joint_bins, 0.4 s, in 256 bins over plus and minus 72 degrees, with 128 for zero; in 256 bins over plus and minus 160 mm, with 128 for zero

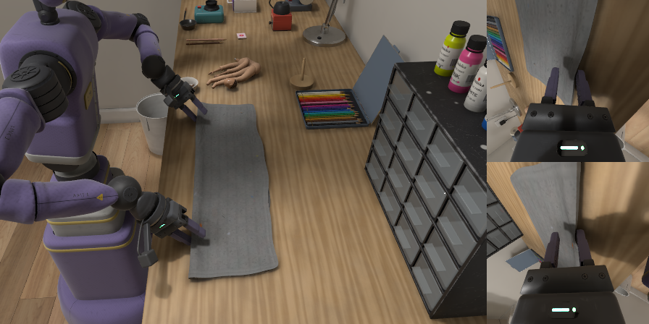R joints 105 100 -125 125 38 -35 -38, 342 -329 31, 65 -1 -76, -76 1 -65, 27. L joints 55 60 -79 139 18 -69 171, 347 107 30, 63 -21 -75, -76 1 -65, 27. Torso joints 250. Camera 410 -833 689, 5 74 -67, 100 -7 0

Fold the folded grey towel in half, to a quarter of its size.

127 128 132 128 135 125 122 102 131 128 129 129 134 126 127 102 128
